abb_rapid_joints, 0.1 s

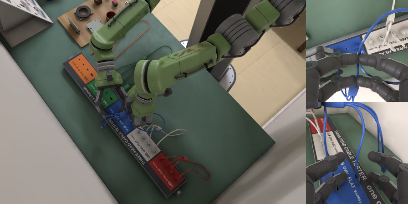R joints 5 -9 44 48 84 -63 19, 636 -63 69, 62 69 -38, 77 -63 10, 32, tips 18 -24 147, 18 24 147, -18 24 147, -18 -24 147. L joints -18 17 50 42 139 125 31, 606 12 138, 12 -9 -99, 57 82 0, 0, tips 18 8 131, 18 -5 132, -18 -7 132, -18 7 132. Torso joints 732. Base. Camera 829 185 980, -32 -17 -93, -61 79 6
T_ROB_R: MoveAbsJ [5.5,-8.7,44.5,47.7,84.4,-63.4,19.2], vmax, fine, tool0;
T_ROB_R: g_MoveTo 32.3;
T_ROB_R: Set_thumb [18.1,-23.9,147.0];
T_ROB_R: Set_index [18.4,24.4,146.9];
T_ROB_R: Set_middle [-18.4,23.9,146.7];
T_ROB_R: Set_ring [-18.4,-24.0,146.5];
T_ROB_L: MoveAbsJ [-18.4,17.2,49.6,41.8,138.7,124.9,30.7], vmax, fine, tool0;
T_ROB_L: g_MoveTo 0.0;
T_ROB_L: Set_thumb [18.2,8.5,131.2];
T_ROB_L: Set_index [18.4,-4.7,131.5];
T_ROB_L: Set_middle [-18.4,-6.9,131.9];
T_ROB_L: Set_ring [-18.4,6.7,131.9];
Set_torso [731.9];
Set_base [0.0,0.0,0.0];

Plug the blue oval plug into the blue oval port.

T_ROB_R: MoveAbsJ [5.5,-8.6,44.4,47.6,84.3,-63.4,19.2], vmax, fine, tool0;
T_ROB_R: g_MoveTo 25.4;
T_ROB_R: Set_thumb [18.1,-17.9,147.0];
T_ROB_R: Set_index [18.4,18.3,146.9];
T_ROB_R: Set_middle [-18.4,18.9,146.7];
T_ROB_R: Set_ring [-18.4,-19.0,146.5];
T_ROB_L: MoveAbsJ [-18.4,17.3,49.5,41.8,138.8,124.8,30.7], vmax, fine, tool0;
T_ROB_L: Set_thumb [18.2,1.2,126.1];
T_ROB_L: Set_index [18.4,6.2,124.4];
T_ROB_L: Set_middle [-18.4,4.5,124.4];
T_ROB_L: Set_ring [-18.4,-4.5,124.5];
Set_base [0.0,0.1,0.0];
